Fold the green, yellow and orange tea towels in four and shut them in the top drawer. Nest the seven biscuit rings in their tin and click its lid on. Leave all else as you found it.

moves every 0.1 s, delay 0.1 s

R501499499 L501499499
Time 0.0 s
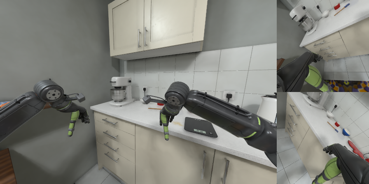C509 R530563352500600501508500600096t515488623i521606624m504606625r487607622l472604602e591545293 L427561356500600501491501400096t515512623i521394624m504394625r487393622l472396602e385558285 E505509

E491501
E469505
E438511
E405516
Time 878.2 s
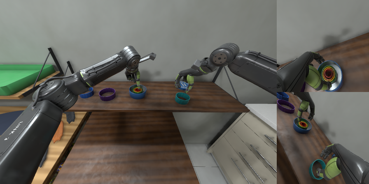C535 R559569356500600500457500590038t515520624i524573625m506573625r490541566l479539560e617542278 L498572375517598504523500403070t515496624i524411626m507411625r490460565l478461559e432548309 E500535

hold
hold
R499499499t500488500i500513500m500513500 L492498499t500512500i500488500m500487500
R500499499t500476500i500524500m500525500 L485497498500501501500t500516499i499485499m500483500
R500500500500501500500t500474500i500528500m500528500 L478497498500502501500t500513498
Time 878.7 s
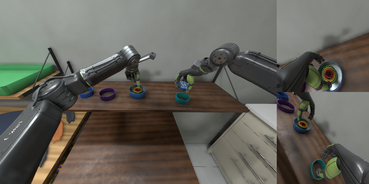C535 R559569356500600500457500590043t515518624i524576625m506576625r490541566l479539560e616542277 L497572375517598504523500403077t515499625i524407626m507408626r490460566l479461559e431548309 E500535

R501500500t500482499 L472497498500502502500i500494499e481497496
R501501500t500491499 L468497498500502502500
R502501500500501500500 L466496498500502502500
R502501500 L465497498499502502500
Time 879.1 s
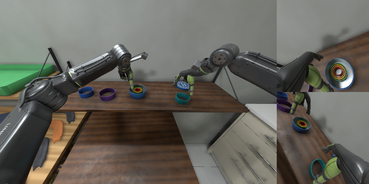C535 R560570356499600500458500591096t515491624i524604625m506604625r490541566l479539560e617543277 L486571375514599504520501402096t515512623i524395625m507394625r490460566l479461559e423547307 E500535

R502500501500501499500 L465496498499502502500
R502501501500501499500 L465496499500502502500
R502501500 L466497499500502502500
R502501500500501500500 L465498498500502502500
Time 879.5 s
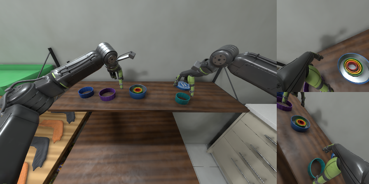C535 R561570357500600500459500591096t515490624i524604625m506604625r490541566l479539560e617543277 L473570375512599502518500402096t515512623i524396625m507394625r490460566l479461559e413548303 E500535

R502501500 L465498498500502502500
R502501500501501500500 L465499498499502502500e481499489
R502501500501501500500 L466500499499502502500
R502502500500501500500 L466501499500503502500
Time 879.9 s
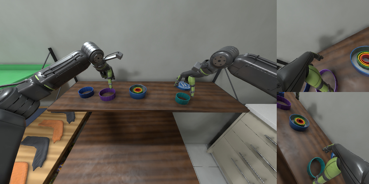C535 R563572358500600500460500592096t515490624i524604625m506604625r490541566l479539560e618544277 L457569375508600501514500401096t515512623i524396625m507394625r490460566l479461559e404549298 E500535

R502502500 L466502499
R501502500500501500500 L466503499500502501500
R502502500 L466504499500502502500
R502503500500501500500 L466504498500502502500
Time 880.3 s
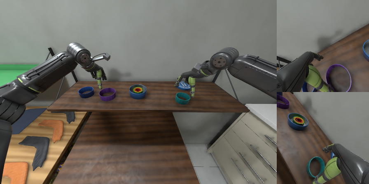C535 R564573358500600500462500592096t515490624i524604625m506604625r490541566l479539560e618544277 L442570375506600501511500401096t515512623i524396625m507394625r490460566l479461559e396550293 E500535

R502503500 L467503499500503502500
R502503499500501500500 L466503499500503502500
R502502499 L467504499500502502500e488501488
R501502500500501500500 L469504499500502502500
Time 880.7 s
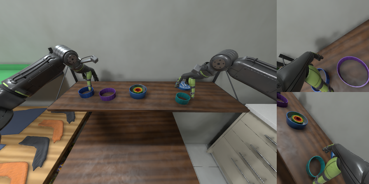C535 R565574359500600500463500593096t515490624i524604625m506604625r490541566l479539560e618545277 L428572375503600500507500400096t515512623i524396625m507394625r490460566l479461559e390553288 E500535

R501501500 L473503499500502502500
R501501500 L478503499
R502501499 L484501499500501501500
L492500498
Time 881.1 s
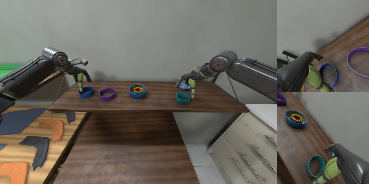C535 R565575359500600500464500593096t515490624i524604625m506604625r490541566l479539560e619545277 L416575375501600500504500400096t515512623i524396625m507394625r490460566l479461559e386553284 E500535

L497499498
R500499499
hold
hold
hold
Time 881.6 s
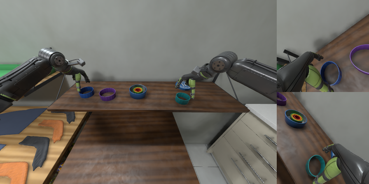C535 R566576359500600500464500593096t515490624i524604625m506604625r490541566l479539560e619546277 L413575375500600500503500400096t515512623i524396625m507394625r490460566l479461559e386553284 E500535

L502498499
R501499499
hold
hold
hold
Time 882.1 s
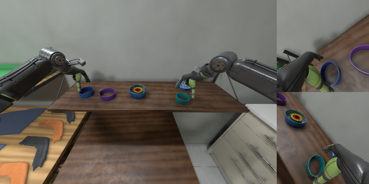C535 R566576360500600500464500593096t515490624i524604625m506604625r490541566l479539560e619546277 L414575375500600500503500400096t515512623i524396625m507394625r490460566l479461559e386553284 E500535

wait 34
R500501498 L500502499
R500503498 L500505499
R501505499500501499500 L500507499
R501507499 L500509499
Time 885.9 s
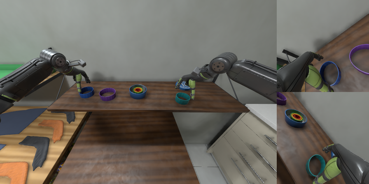C535 R566577359500600500464500593096t515490624i524604625m506604625r490541566l479539560e619546276 L414576375500600500503500400096t515512623i524396625m507394625r490460566l479461559e386554284 E500535

R500509499 L499511499
R500510499 L499512499
R500510499 L500510499
R501509499 L501509499
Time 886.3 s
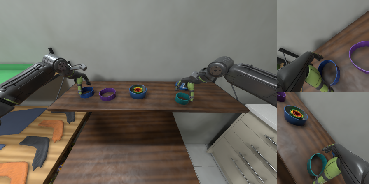C535 R566581360501600500464500593096t515490624i524604625m506604625r490541566l479539560e619547276 L413581375500600500503500400096t515512623i524396625m507394625r490460566l479461559e385556283 E500535

R501507499 L500507499
R500505498 L500505498
R500502498 L500502498
R500500499 L500500499
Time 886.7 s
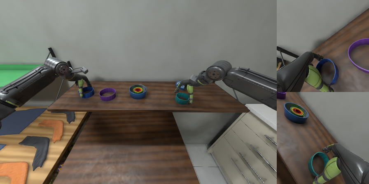C535 R566585359501600500464501593096t515490624i524604625m506604625r490541566l479539560e620549276 L414585375500600500503500400096t515512623i524396625m507394625r490460566l479461559e384558283 E500535

hold
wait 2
Rt500507501i500495501m500495500 Lt500491501i500505500m500505500
Li500505500
Rt500506500i500496500m500495500 Lt500492501i500503500m500505500
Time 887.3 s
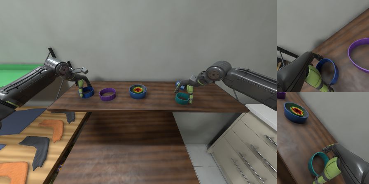C535 R566585360501600500464500593096t515492624i524602625m506603625r490541566l479539560e620549276 L414585375500600500503500400096t515510624i524398626m507395625r490460566l479461559e384558283 E500535

Rt500504499i500497499m500495500 Lt500499500i500494498m500505500
Rt500504500i500497500m500495500 Lm500505500
Rt500506500i500496500m500495500 Lm500505500
Rt500507500i500495500m500495500 Lm500505500
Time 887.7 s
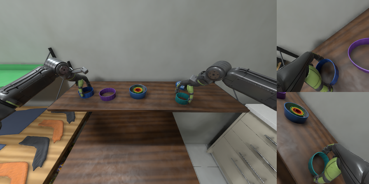C535 R566585360501600500464500593082t515499624i524597625m506596625r490541566l479539560e620549276 L414585375500600500503500400090t515506624i523400626m507402625r490460566l479461559e384558283 E500535

Rm500495500 Lm500505500
Rt500501500i500499500m500499500 Lt500493501i500498499m500501500
Rt500505500i500499500m500498500l500500499 Lt500488502i501500500m500502500r500500498l500500498
Rt500510501i500497501m500496500r500500497l500500497 Lt500487502i500501500m500503500r500500497
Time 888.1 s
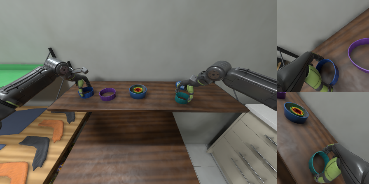C535 R566585360501600500464500593074t515503624i524593625m506592625r490541566l479539560e620549276 L414585375500600500503500400089t515506624i523400626m507406625r490460566l479461559e384558283 E500535

Rt500511501i499496501l501500497 Lm500505500l501500497
Ri499495500m500494500r500500497 Lt500491501m500506500r500500497
Rr500500497l501501498 Lr500500497l501500498
Ri500495500l500500498 Lr500500497l500500498
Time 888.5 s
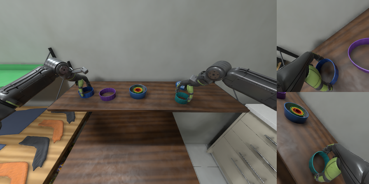C535 R566585360501600500464500593073t515505625i524593626m506593625r490540563l479539557e620549276 L414585375500600500503500400086t515503624i523401626m507404625r490460563l479461557e384558283 E500535

Rr500500497l500500498
Rr500500497l500500498 Lt500490501r500500497l500500498
hold
Rr500501497l500501498 Lr500499498l500499498
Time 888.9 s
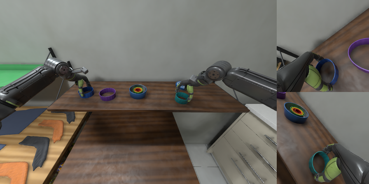C535 R566585360501600500464500593073t515504625i524592625m506592625r491540560l479540554e620549276 L414585375500600500503500400086t515503624i523401626m507405625r490460560l479461554e384558283 E500535

hold
hold
R500493499r499501499l500501499 L501493499r499499499l500499499
R499485499 L501485499
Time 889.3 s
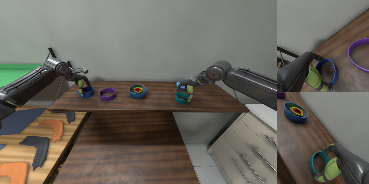C535 R566585360501600500464500593073t515504625i524592625m506592625r491541557l479541552e620549276 L414585375500600500503500400086t515503624i523401626m507405625r491459558l479460552e384558283 E500535

R498477499e496488503 L502477498
R495473499 L503473498r500499499l500499499
R485476502 L507477496
R475483505500499500500 L510483494500501500500
